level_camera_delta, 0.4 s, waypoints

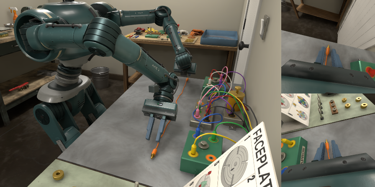R 39 431 567, -27 62 -74, -94 0 34, 22. L 255 431 1144, 27 61 74, 94 0 -34, 22. Base. Camera 484, 0 44 90, 100 0 0

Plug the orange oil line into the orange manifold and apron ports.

R506536487500501500500 L509536513500500500500 B500500500
